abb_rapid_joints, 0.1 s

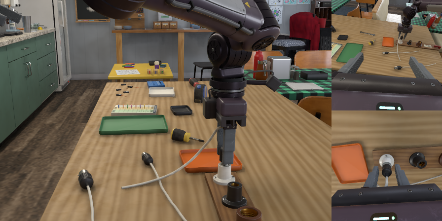R joints 65 19 -33 16 -72 -50 -63, 636 -314 72, 0 0 -100, -77 -63 0, 38. L joints 13 70 -17 139 -39 -14 -100, 456 97 335, 59 -66 -47, -74 -67 0, 110. Torso joints 827. Camera -12 -623 357, 79 55 -27, 57 -82 -1
T_ROB_R: MoveAbsJ [65.1,18.5,-33.2,16.1,-72.2,-50.2,-62.7], vmax, fine, tool0;
T_ROB_R: g_MoveTo 37.9;
T_ROB_L: MoveAbsJ [13.5,70.2,-17.0,139.4,-38.7,-14.0,-99.5], vmax, fine, tool0;
T_ROB_L: g_MoveTo 110.0;
Set_torso [826.6];

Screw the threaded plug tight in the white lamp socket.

T_ROB_R: g_MoveTo 30.9;
